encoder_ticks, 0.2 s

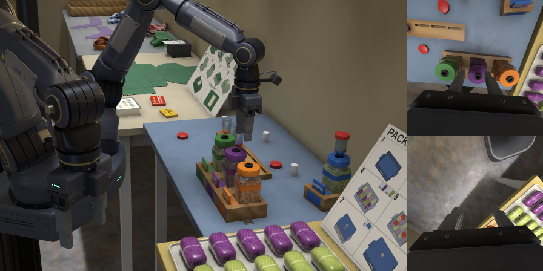R joints 37 7 2 86 -17 75 -19, 353 -502 237, 0 0 -100, 24 97 0, 76. L joints -30 35 -23 83 -7 67 -135, 513 140 181, 0 0 -100, 53 -85 0, 46. Torso joints 502. Base. Camera 727 -1217 742, -22 90 -39, 97 25 3
2464,2133,2067,3026,1854,2906,1837,76,1710,2450,1784,2997,1966,2810,512,46,502,0,0,2048

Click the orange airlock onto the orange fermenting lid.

2464,2132,2068,3025,1854,2907,1837,76,1722,2406,1741,3045,1968,2792,563,46,502,0,0,2048
